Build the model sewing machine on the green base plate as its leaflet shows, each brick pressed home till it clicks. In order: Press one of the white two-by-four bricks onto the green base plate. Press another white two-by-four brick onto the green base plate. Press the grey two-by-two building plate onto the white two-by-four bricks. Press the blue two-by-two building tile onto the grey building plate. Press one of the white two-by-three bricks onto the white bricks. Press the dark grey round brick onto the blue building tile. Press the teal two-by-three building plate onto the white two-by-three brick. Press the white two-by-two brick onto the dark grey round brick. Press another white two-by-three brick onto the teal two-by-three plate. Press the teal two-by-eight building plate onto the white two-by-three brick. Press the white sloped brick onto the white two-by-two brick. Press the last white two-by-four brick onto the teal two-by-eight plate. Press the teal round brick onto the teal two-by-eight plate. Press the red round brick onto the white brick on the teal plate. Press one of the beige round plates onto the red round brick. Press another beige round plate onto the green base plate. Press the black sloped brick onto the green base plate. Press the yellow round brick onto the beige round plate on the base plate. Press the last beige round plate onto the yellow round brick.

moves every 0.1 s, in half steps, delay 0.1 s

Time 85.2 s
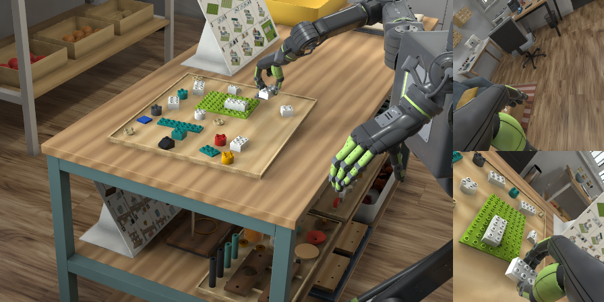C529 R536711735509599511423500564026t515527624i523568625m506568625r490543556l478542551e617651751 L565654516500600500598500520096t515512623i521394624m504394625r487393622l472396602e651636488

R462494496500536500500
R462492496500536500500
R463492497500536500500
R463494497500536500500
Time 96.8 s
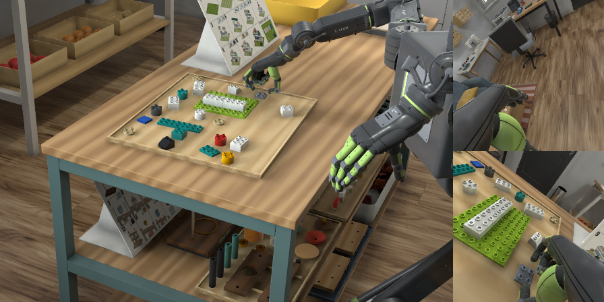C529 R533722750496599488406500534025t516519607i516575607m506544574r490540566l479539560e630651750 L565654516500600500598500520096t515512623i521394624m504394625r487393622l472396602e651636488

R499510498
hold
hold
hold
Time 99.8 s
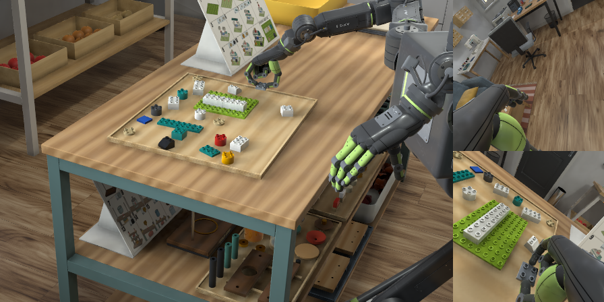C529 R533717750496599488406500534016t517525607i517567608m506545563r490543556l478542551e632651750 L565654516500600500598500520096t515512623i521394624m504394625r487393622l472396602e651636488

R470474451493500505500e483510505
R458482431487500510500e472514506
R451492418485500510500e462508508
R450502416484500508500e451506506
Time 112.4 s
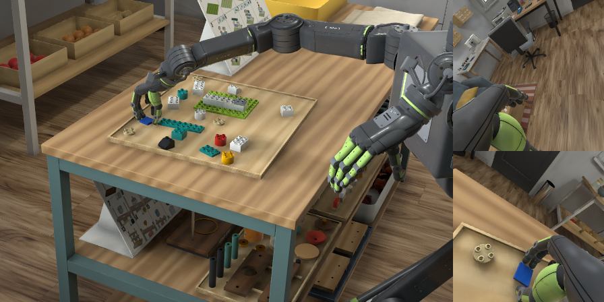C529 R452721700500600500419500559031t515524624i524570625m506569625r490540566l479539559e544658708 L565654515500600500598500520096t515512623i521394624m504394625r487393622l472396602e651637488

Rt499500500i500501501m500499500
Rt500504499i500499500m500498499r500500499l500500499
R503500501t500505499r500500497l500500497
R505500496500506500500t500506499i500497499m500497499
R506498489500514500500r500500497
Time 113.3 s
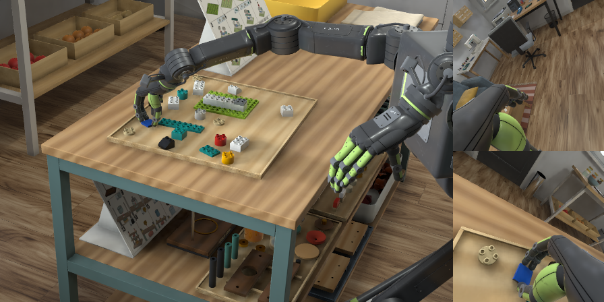C529 R453721696500600500430500571027t515526624i524569625m506568625r490540561l479540555e542658704 L565654515500600500598500520096t515512623i521394624m504394625r487393622l472396602e651636488

R509500479502528499500
R508498482502520499500t501504499m500496499r500501498l500500499
R506498489500512500500
R505500496
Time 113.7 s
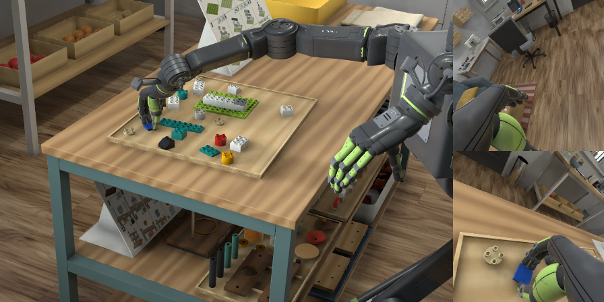C529 R455721691500600500447500585026t515527624i524569625m506567625r490541559l479541554e539659696 L565654515500600500598500520096t515512623i521394624m504394625r487393622l472396602e651637488

hold
R503500501500500500500
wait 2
Rt500502500i500499500m500499500
Rt500501500i500499500m500499500
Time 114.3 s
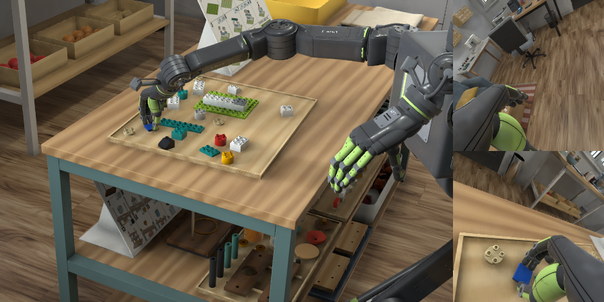C529 R455721690500600500448500585027t515526624i524569625m507568625r490542559l479541553e539659696 L565654515500600500598500520096t515512623i521394624m504394625r487393622l472396602e651637488

R501498502t500498500i500502500m500502500
Rt500497500i500503500m500503500
Ri500503500
Ri500501500
Rt500498500m500502500r500500502l500499502
Rt500498500i500501500l500499504
R501492502t500498500m500502500
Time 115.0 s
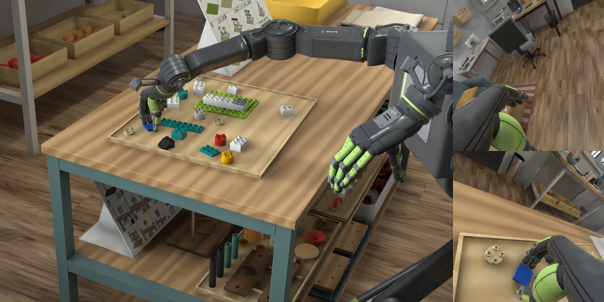C529 R455721691500600500448500585034t515522624i524572625m507572625r490541560l478540555e539659696 L565654515500600500598500520096t515512623i521394624m504394625r487393622l472396602e651637488

R501484502r500500502l500499504
R502474499l500500502
R502466499r499500502
R501472502r499500502l501500501
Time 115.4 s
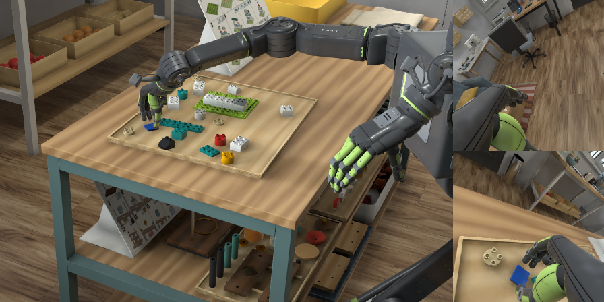C529 R455717690500600500448500585036t515522624i524573625m507573625r490541562l478539559e539657697 L565654515500600500598500520096t515512623i521394624m504394625r487393622l472396602e651637488

R501486504
Rr500500502
hold
hold
R502492499r500499501
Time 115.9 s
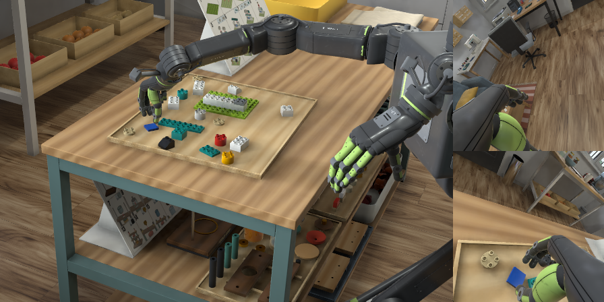C529 R455714691500600500448500585036t515521624i524573625m507573625r490541565l479539560e539655697 L565654515500600500598500520096t515512623i521394624m504394625r487393622l472396602e651637488

R502488499
R503490501r500499501
hold
hold
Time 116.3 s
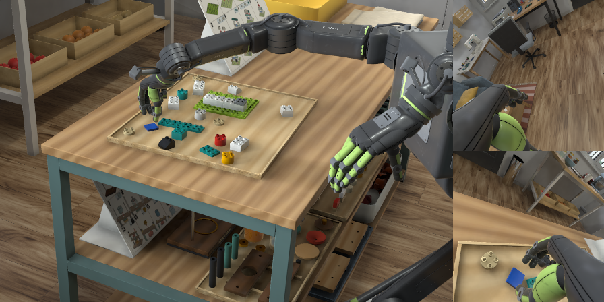C529 R455713690500600500448500585036t515521624i524573625m507573625r490540566l479539560e539655697 L565654515500600500598500520096t515512623i521394624m504394625r487393622l472396602e651637488

R501498502
hold
Rt500496501i499505501m499496498
Rt500486502i497516502m498483487
Rt500475501i495522501m499472467
Rt500472498i493526497m500477459
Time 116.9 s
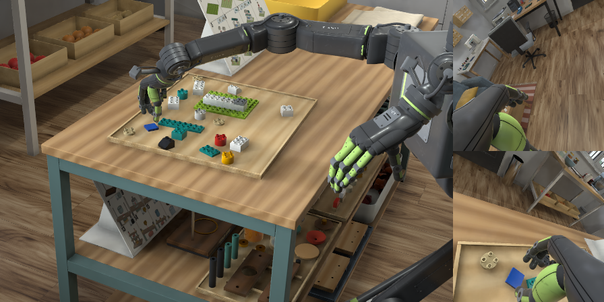C529 R455713690500600500448500585044t515513626i522584627m505561617r490540566l479539560e539655697 L565654515500600500598500520096t515512623i521394624m504394625r487393622l472396602e651637488

Rt500480497i494517497m501489465
Ri496510497m501497485
Rt500496499m501499494
Rm500500497
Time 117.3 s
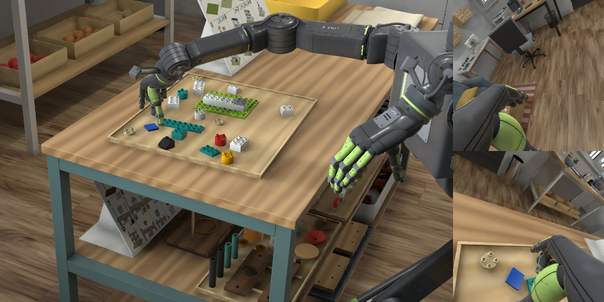C529 R455713690500600500448500585070t515489623i515606624m506543577r490540566l479539560e539655697 L565654515500600500598500520096t515512623i521394624m504394625r487393622l472396602e651637488

hold
Rt500505501i500494500
R503490501499502503500t500511501i500489500
R503486503496504506500t500513501i500489500
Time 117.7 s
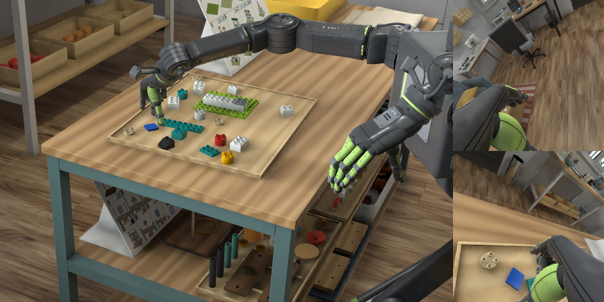C529 R455713690500600500448500585068t515489623i515601625m506543575r490540566l479539560e539655697 L565654515500600500598500520096t515512623i521394624m504394625r487393622l472396602e651637488

R504502505494504511500t500512498i500489490
R503520503492506514500t500511493i501487483
R503528503494506511500t501513485i501489484
R503526501494504507500t501510485i500497493
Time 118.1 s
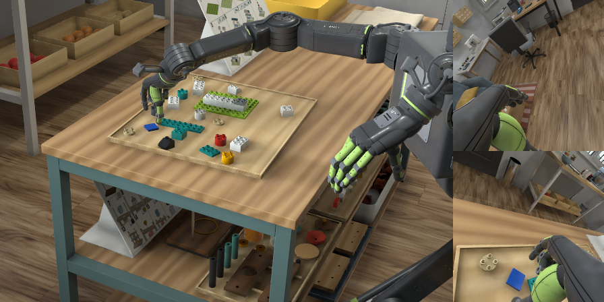C529 R455714691493600496451500587042t515506622i515582617m506543575r490540566l479539560e541655701 L565654515500600500598500520096t515512623i521394624m504394625r487393622l472396602e651637488

R503514501t500507490i500497498
R503502501t500504495
Rt500503498
Rt501504498i501496498m500500499
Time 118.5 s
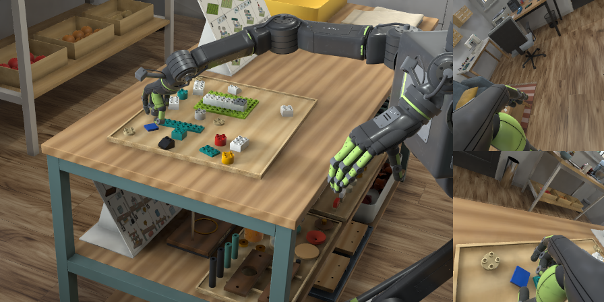C529 R455718691490599494453500588027t516517607i516576608m506543575r490540566l479539560e542657703 L565654515500600500598500520096t515512623i521394624m504394625r487393622l472396602e651637488

Rt500501500i500499500
R501506502
R500514500
R500522500i500501500m500500501
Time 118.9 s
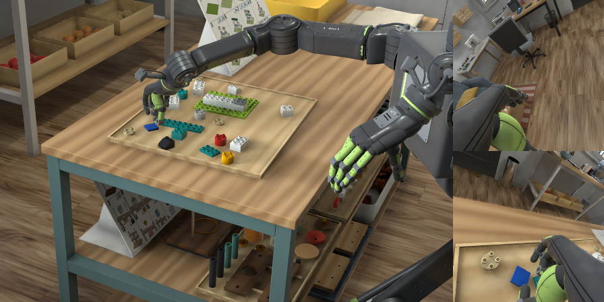C529 R455719691490599494453500588025t516519607i516574608m506543574r490540566l479539560e542657703 L565654515500600500598500520096t515512623i521394624m504394625r487393622l472396602e651637488

R501524502
R503524501
R503520501
R503510501
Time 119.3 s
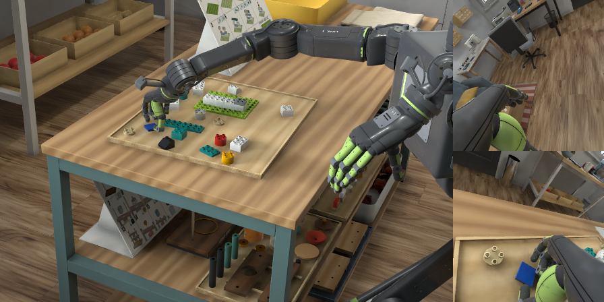C529 R455724691490599494453500588025t516519607i516575608m506543575r490540566l479539560e541660701 L565654515500600500598500520096t515512623i521394624m504394625r487393622l472396602e651637488

hold
hold
Rt501506500i501494500
Rt501504500i500498500
Rt500503499i500497499m500500498r500500498l500500499
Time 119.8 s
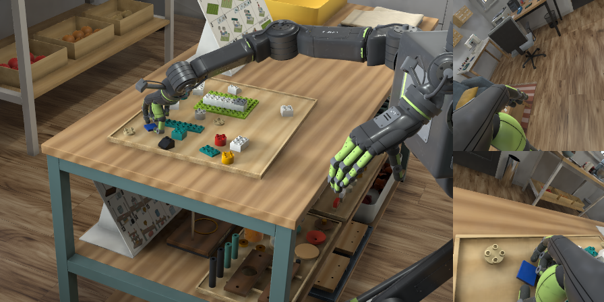C529 R455725691490599494453500588021t516521607i517572608m506543575r490540566l479539560e541661701 L565654515500600500598500520096t515512623i521394624m504394625r487393622l472396602e651637488

Rt501507500i501495500m501500500r500500501l500501500
Ri501495500r500500501l500500501
Rt501502500i501495500m500500501r500500501l500500501
Rt500497499i500499499
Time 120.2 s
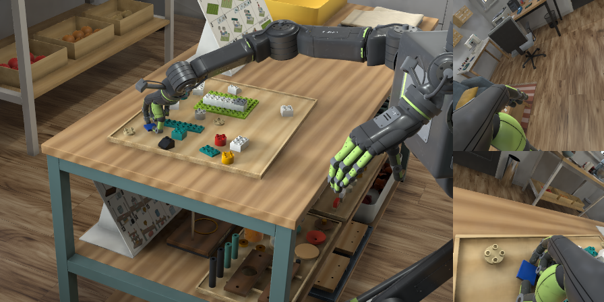C529 R455725691490599494453500588015t517526607i517569608m507543574r490540566l479539560e541661701 L565654515500600500598500520096t515512623i521394624m504394625r487393622l472396602e651637488

Rt499499498i500497498m500500498r500500498l500500498
Rt499501499m500500497r500500497l501500497
Rt500503499i500496499m500500497r500500497
Rm500500497r500500497l501501497
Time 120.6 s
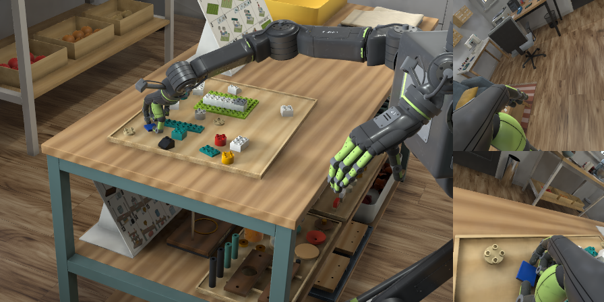C529 R455725691490599494453500588016t517525606i517568607m506543572r490540564l479539558e541661701 L565654515500600500598500520096t515512623i521394624m504394625r487393622l472396602e651637488

Rt501504499i501495499m500500497r500500497
Rm500500497r500500497l500500498
R501498502m500500497r500500497l500500498
R501492502m500500497l500500498
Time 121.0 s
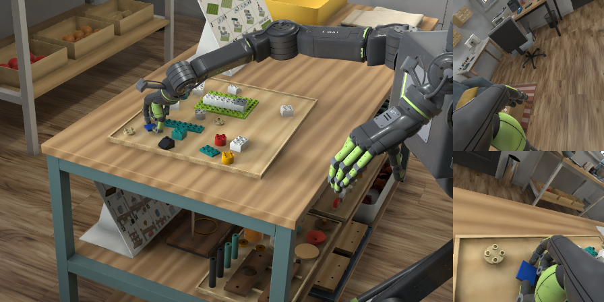C529 R455725691490599494453500588015t517525606i517567607m506544569r490540561l479540555e541661701 L565654515500600500598500520096t515512623i521394624m504394625r487393622l472396602e651637488

R500484500m500500497r500501497l500501498
R501474502
R501468502m500500497l500501498
R503466501
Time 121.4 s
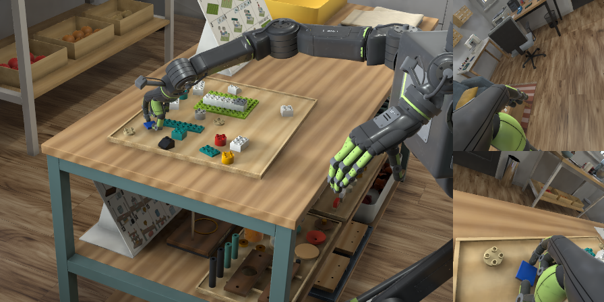C529 R455721691490599494453500588015t518525607i518567608m506544565r490541558l478541553e541658702 L565654515500600500598500520096t515512623i521394624m504394625r487393622l472396602e651637488

R503470501m500501498r500501499
R501482502
hold
Rm500501500r499501499l500501499
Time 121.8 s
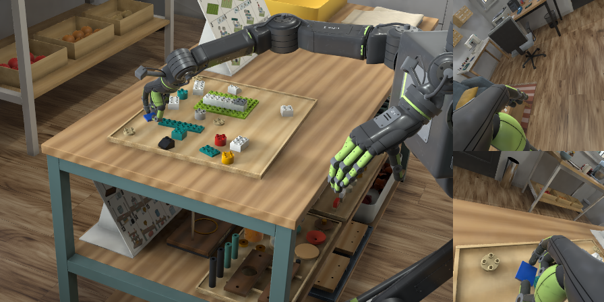C529 R455717691489599494453500588016t518525607i518567608m506544563r490541557l478541551e542657703 L565654515500600500598500520096t515512623i521394624m504394625r487393622l472396602e651637488

hold
R505496502
R517482511501504502500
R533470524499512503500
R556476538497520503500
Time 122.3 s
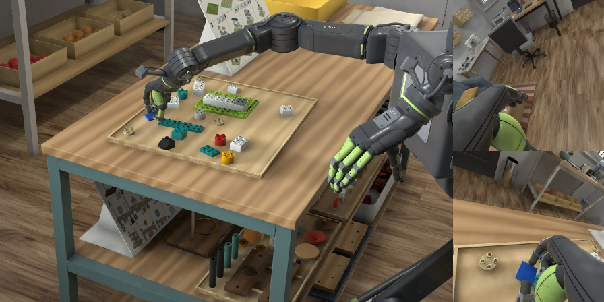C529 R456715692489599495454500589016t518525607i518567608m506545563r489542556l478542551e542656705 L564654515500600500598499520096t515512623i521394624m504394625r487393622l472396602e651637488

R573488549497528503500
R576496552497532503500
R573498549498534505500
R568500547500534504500
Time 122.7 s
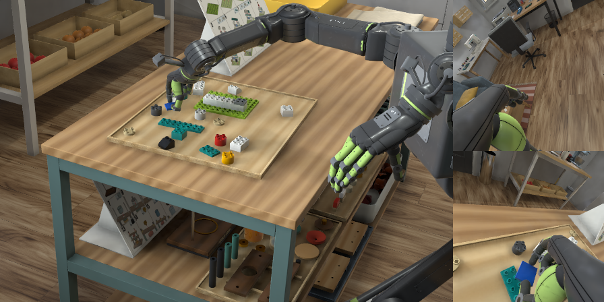C529 R470712701485599495472500596016t518525607i518567608m506545563r489542556l478542551e550654718 L565654515500600500598500520096t515512623i521394624m504394625r487393622l472396602e651637488

R567500545499536503500
R566500543499534503500
R569500544499534503500
R569500546500534504500
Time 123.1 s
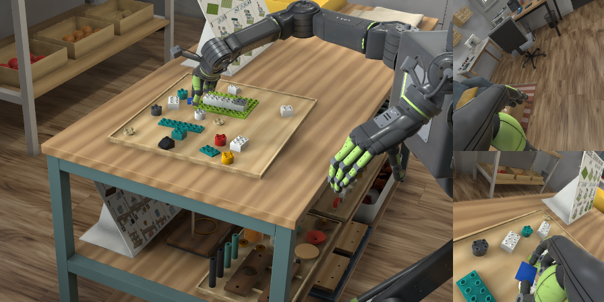C529 R485712711480598499498500600016t518525607i518567608m506545563r489542556l478542551e558654727 L565654515500600500598500520096t515512623i521394624m504394625r487393622l472396602e651636488

R570500548500534504500e540494536
R572502547500532504500
R569504546499528503500
R556512538501520502500
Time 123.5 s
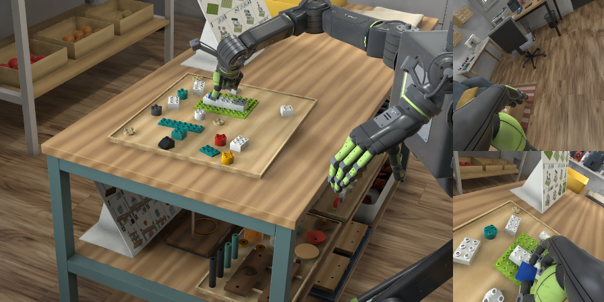C529 R502713723477597505525501597016t518525607i518567608m506545563r489542556l478542551e570654738 L565654515500600500598500520096t515512623i521394624m504394625r487393622l472396602e651636488

R537516524500512500500
R517512511500506500500
hold
R500500500
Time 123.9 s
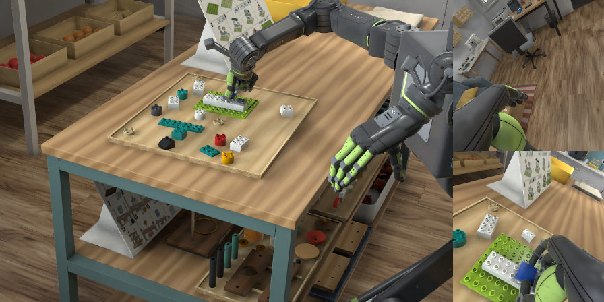C529 R509715727476597507533501594016t518525607i518567608m506545563r489542556l478542551e573654740 L565654516500600500598500520096t515512623i521394624m504394625r487393622l472396602e651636488

hold
R502498499
R503500497505500507500
R504502494507500512500
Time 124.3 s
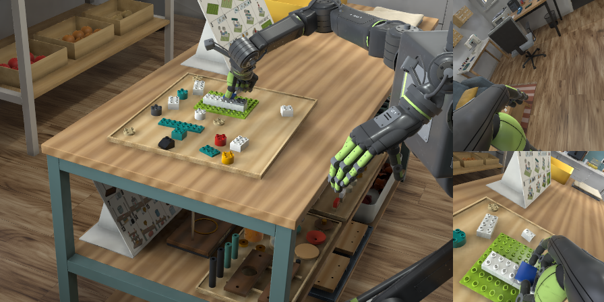C529 R509716727474596509533500594016t518525607i518567608m506545563r489542556l478542551e574655740 L565654516500600500598500520096t515512623i521394624m504394625r487393622l472396602e651636488

R504504494506500509500
R503504497501500504500
R502504499
hold
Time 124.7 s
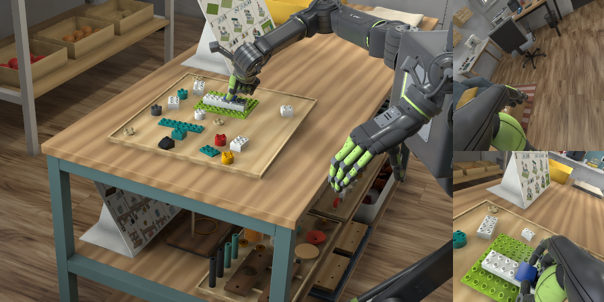C529 R510717726470595511533500594016t518525607i518567608m506545563r489542556l478542551e574655740 L565654515500600500598500520096t515512623i521394624m504394625r487393622l472396602e651636488

hold
R500498500
hold
Rt499504498i501495498r500501500
R499498498
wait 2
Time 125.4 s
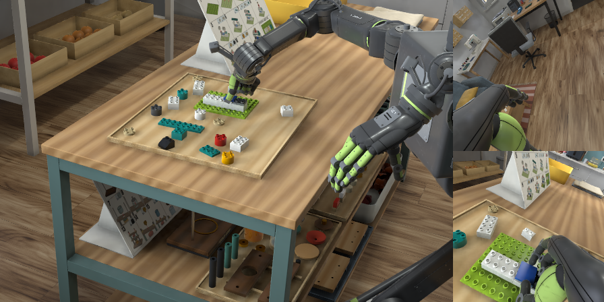C529 R509717726470595511533500594016t517525607i518567608m506545563r490543556l478542551e574655740 L565654515500600500598500520096t515512623i521394624m504394625r487393622l472396602e651636488

hold
R500500500498504501500
R500500500497506499500
R499502498497504499500
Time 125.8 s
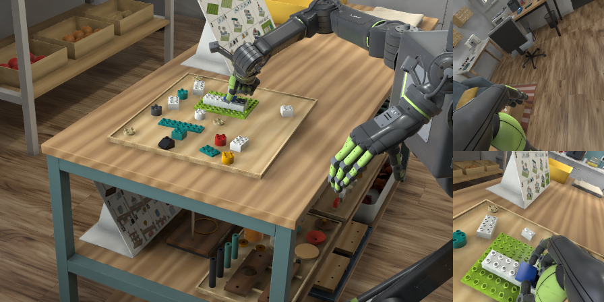C529 R509717726470595510534500594016t517525607i518568608m506545563r490543556l478542551e574655740 L565654515500600500598500520096t515512623i521394624m504394625r487393622l472396602e651636488

R500504500
R501504502
R501506502
hold
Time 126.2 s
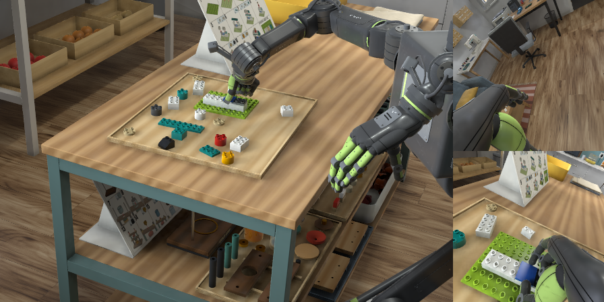C529 R509717726471595510536501593016t517525607i518568607m506545563r490543556l478542551e573655740 L565654515500600500598500520096t515512623i521394624m504394625r487393622l472396602e651636488

hold
R501498502
R501492502
R501490502502500499500
R501492502503500497500
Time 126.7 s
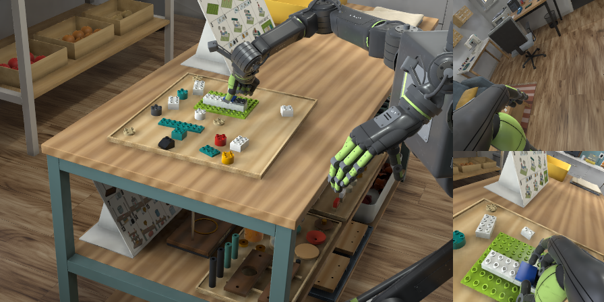C529 R509717726471595510536501593016t517526606i518568608m506545563r490543556l478542551e573655740 L565654516500600500598500520096t515512623i521394624m504394625r487393622l472396602e651637488

R501498502
R501504502
hold
R500500500
